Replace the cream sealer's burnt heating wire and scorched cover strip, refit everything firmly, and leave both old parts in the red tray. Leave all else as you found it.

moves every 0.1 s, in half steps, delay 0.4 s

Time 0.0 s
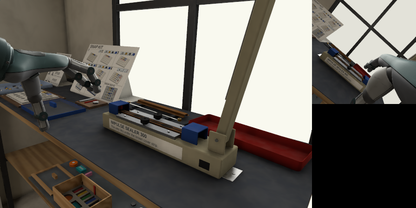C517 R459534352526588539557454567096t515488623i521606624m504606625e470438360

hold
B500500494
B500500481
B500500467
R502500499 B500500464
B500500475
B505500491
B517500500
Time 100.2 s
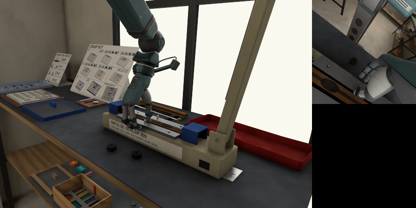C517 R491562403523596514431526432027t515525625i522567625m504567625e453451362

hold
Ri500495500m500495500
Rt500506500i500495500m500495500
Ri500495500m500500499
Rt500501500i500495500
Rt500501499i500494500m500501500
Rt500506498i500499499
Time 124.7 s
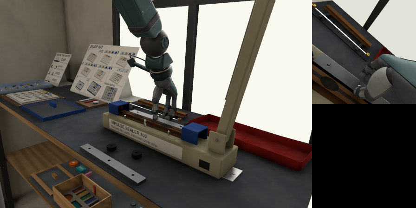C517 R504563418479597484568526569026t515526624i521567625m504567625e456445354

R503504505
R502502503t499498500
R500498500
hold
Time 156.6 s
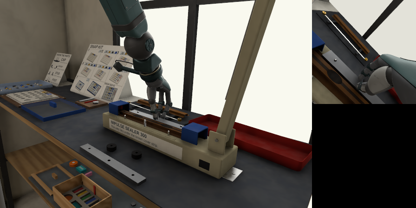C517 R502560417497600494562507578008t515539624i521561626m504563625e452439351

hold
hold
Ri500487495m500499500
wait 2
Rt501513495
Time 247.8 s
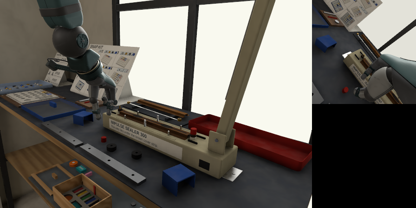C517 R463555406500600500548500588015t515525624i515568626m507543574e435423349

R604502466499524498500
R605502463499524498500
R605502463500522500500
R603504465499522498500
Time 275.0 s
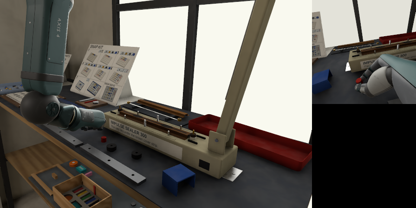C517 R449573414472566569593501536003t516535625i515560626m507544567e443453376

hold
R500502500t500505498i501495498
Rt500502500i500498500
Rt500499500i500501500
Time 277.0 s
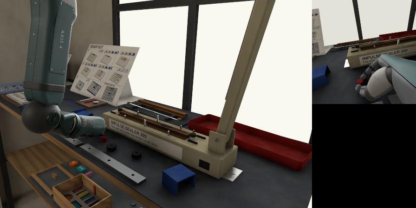C517 R449577414472566570593501536005t516534622i516564624m506543570e444458379

R500482500m500500502
R500472500t500498500
R500466500t500501500m500501502
R500464500m500501501
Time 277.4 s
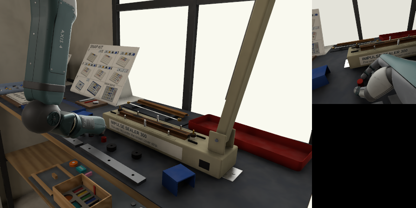C517 R449577414472566570593501536014t516527624i515568625m506543572e444457378

R500468500
R499476498
hold
hold
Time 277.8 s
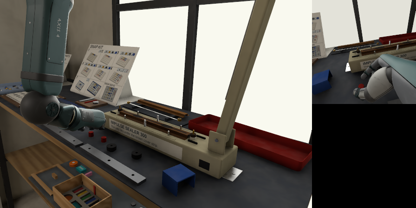C517 R449571414472566570593501536017t515524625i515568625m506543574e443452376

hold
R501482502
R501460502
R504436500496498498500
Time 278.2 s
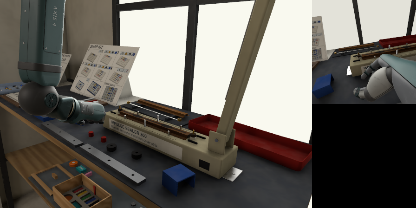C517 R449567414472566570593501536016t515525625i515568625m506544574e441446373

R511426498489494490500
R534436497472484475500
R557454497455472460500
R571470495446462454500
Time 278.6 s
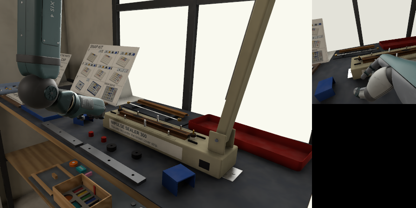C517 R449561414472566569593501536016t515525625i515568625m506544574e440442370

R574478493443458456500
R571484492446456461500
R567488493451456468500
R552492493462462477500
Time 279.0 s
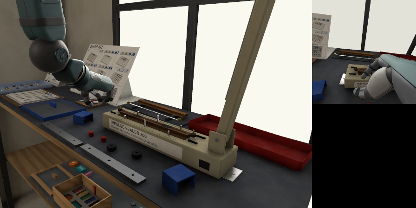C517 R458550413480586548586492551016t515525625i515568625m506544574e436425353

R537494495474474486500
R519496497487486491500
hold
R502500499
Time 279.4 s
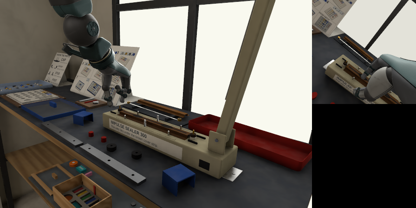C517 R473548410496599509563496577016t515525625i515568625m506544574e436421344

hold
hold
Rt500496500i500505501
Rt499485502i499515502
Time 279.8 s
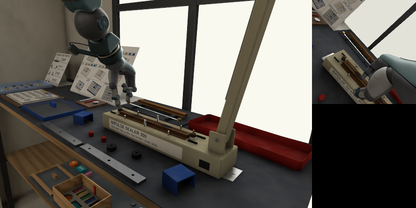C517 R476547409501600501556499583016t515525625i515568625m506544574e437420343

Rt500475501i499528501
Rt501472499i500529498
Rt501479497i501521496
Rt500486497i501510497
Rt500492498
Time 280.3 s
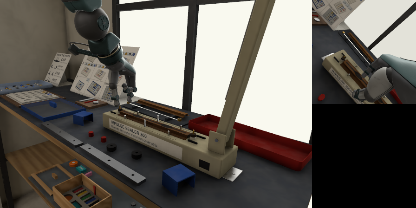C517 R477547409500600501556499583029t515517626i515578627m506544574e437420343

Rt500495499
hold
R503500493t500514501i500491500
R511500476498506501500t500516501i500488501
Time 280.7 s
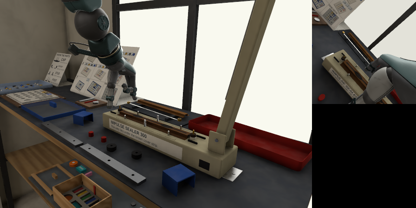C517 R477547409500600501556499583066t515491624i515601625m506544574e437420343

R522500457500512500500i500489499
R536500434500516500500t500508496i500490490
R542502418500520500500t500510489i500489484
R549502409500524500500t501511483i501489484
R551504405500526500500t500508486i501490491
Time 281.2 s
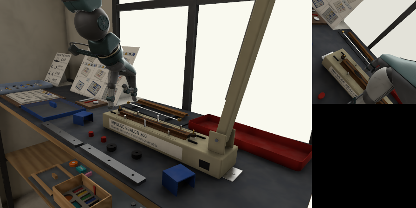C517 R477547407500600500557500582055t515499625i515594626m506544574e437420342

R553504404500526500500t500510492i501491497
R554502403497528499500t499502498i500499499
R553502402497528499500t500501499i500497499
R553502402499528498500t501503499
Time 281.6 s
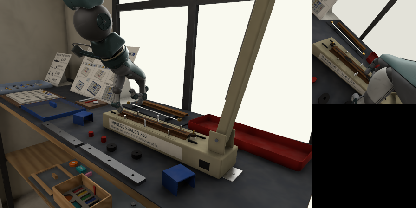C517 R485547391500600501568499573034t516512615i516579611m506544574e439418336

R550502408499528498500
R545502419498524501500t501504499
R536502434497518499500t500503500i500499500
R525500453499512498500t500501500i501497500
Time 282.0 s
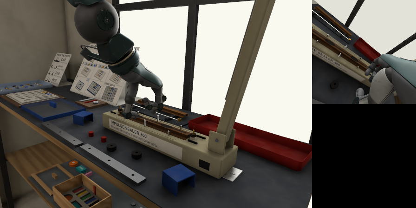C517 R495548372500600501581500558025t516518607i516573608m506544574e442417329

R513500475i500499500
Rt500501500i500499500
Ri499501500
hold
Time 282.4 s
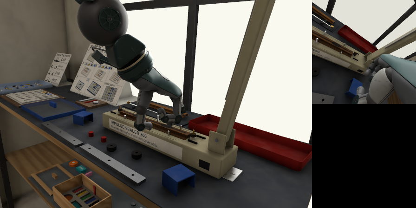C517 R504549356500600500590500543020t517522606i517570607m506544574e445417323

hold
hold
B500500506
B500500519
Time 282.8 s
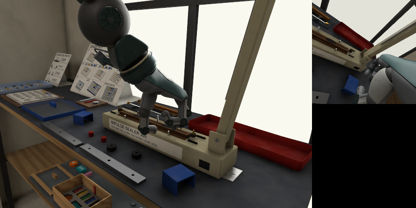C517 R505549353501600500591499541017t517524606i517569607m506544574e445417322

B500500536
R498500501 B500500551
B500500562
B500500568
B500500571
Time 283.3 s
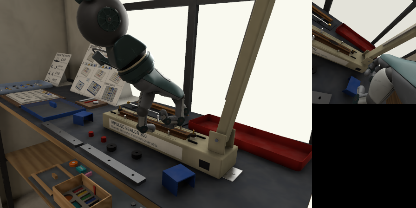C517 R503549356501600500590499544018t517524606i517570607m506544574e445417323

B500500570
B500500564
B500500554
B500500540
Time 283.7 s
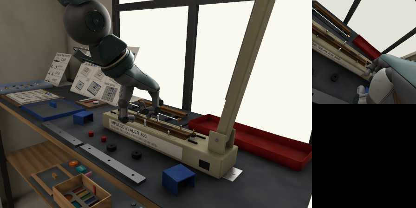C517 R490549371500600500580499560018t517524606i517570607m506544574e439417327

B500500525
B499500510
B493500501
R502500499 B487500498
